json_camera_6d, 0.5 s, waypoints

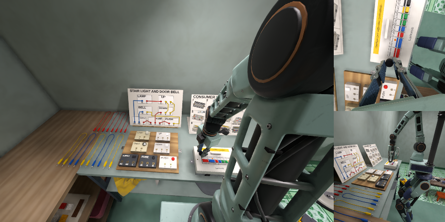R 194 227 618, 1 76 65, 37 61 -70, 23. Base. Camera 695, 0 -76 -65
{"arm": {"position": [0.194, 0.227, 0.618], "rotation": [0.929, -0.250, 0.272, 0.369, 0.606, -0.705], "gripper": 0.023}, "base": [0.000, 0.000, 0.000]}

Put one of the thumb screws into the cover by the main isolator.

{"arm": {"position": [0.177, 0.242, 0.617], "rotation": [0.929, -0.243, 0.279, 0.369, 0.604, -0.707], "gripper": 0.013}, "base": [0.000, 0.000, 0.000]}
